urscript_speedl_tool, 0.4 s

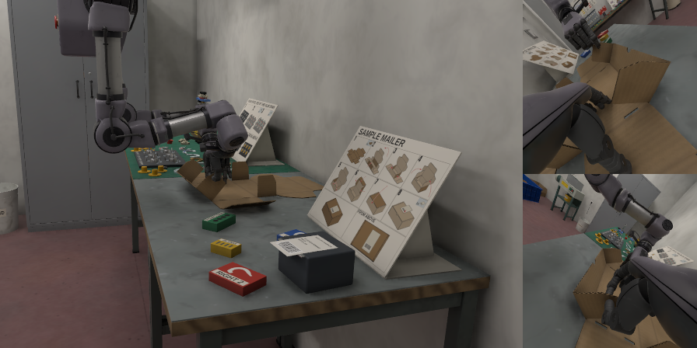R -142 347 1409, -7 98 19, -37 -21 91, 0, tips 15 35 109, 21 51 111, 5 45 63, -12 43 55, -28 40 51. L -171 404 1646, 2 100 -2, -39 3 92, 96, tips 15 11 122, 26 -106 124, 5 -106 125, -16 -107 122, -39 -101 104. Base. Camera 420, 1 23 97, 100 -3 0

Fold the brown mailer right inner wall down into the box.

speedl(in_tool([-0.086, 0.021, -0.095, -0.01, -0.17, -0.01]), a=5) # right
rq_move(237) # right
set_thumb([0.000, -0.019, -0.001]) # right
set_index([0.003, 0.023, 0.000]) # right
set_middle([0.000, -0.003, 0.008]) # right
set_ring([0.000, -0.003, 0.008]) # right
set_little([-0.001, -0.003, 0.008]) # right
speedl(in_tool([0.026, 0.002, -0.035, 0.06, -0.05, -0.02]), a=5) # left
rq_move(11) # left
set_thumb([0.000, 0.000, 0.000]) # left
set_index([0.000, 0.000, 0.000]) # left
set_middle([0.000, 0.000, 0.000]) # left
set_ring([0.000, 0.000, 0.000]) # left
set_little([0.000, 0.000, 0.000]) # left
set_base([0.000, 0.000, 0.000])
